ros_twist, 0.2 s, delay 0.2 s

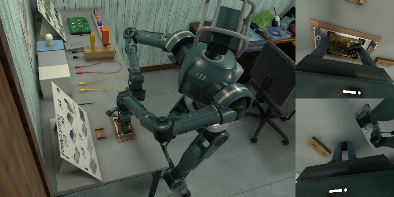R 284 -208 15, -1 0 -100, -87 50 0, 17. L 396 -99 17, 0 0 -100, -11 -99 0, 93. Base. Camera 778 715 1129, -38 -60 -70, -90 42 12

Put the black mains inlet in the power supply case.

right_twist: {linear: {x: -0.002, y: 0.001, z: 0.033}, angular: {x: 0.00, y: 0.00, z: 0.00}}
right_gripper: {position: 0.009}
left_twist: {linear: {x: 0.000, y: 0.000, z: 0.037}, angular: {x: 0.00, y: 0.00, z: 0.00}}
left_gripper: {position: 0.108}
cmd_vel: {linear: {x: 0.000, y: 0.000}, angular: {z: 0.00}}
